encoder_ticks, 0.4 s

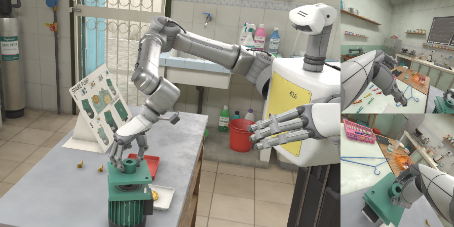R joints 102 41 -91 97 -112 62 -103, 629 11 215, 0 0 -100, 99 17 0, 34, tips 14 25 134, 26 74 136, 7 75 135, -11 45 61. L joints 13 63 56 122 -96 90 -125, 433 415 489, 53 -58 -62, -84 -43 -32, 104, tips 9 10 133, 25 -112 135, 7 -113 135, -11 -113 131. Torso joints 734. Base. Camera 856 1054 818, -29 -88 -38, -96 29 6
3203,2514,1010,3150,778,2758,875,34,14,25,134,26,74,136,7,75,135,-11,45,61,2195,2770,2689,3439,953,3073,631,104,9,10,133,25,-112,135,7,-113,135,-11,-113,131,734,0,0,2048

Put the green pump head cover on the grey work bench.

3205,2519,1012,3151,783,2759,870,19,17,59,123,24,56,130,6,58,129,-11,47,60,2195,2770,2689,3439,953,3074,632,104,9,10,133,25,-112,135,7,-113,135,-11,-113,131,734,0,0,2048
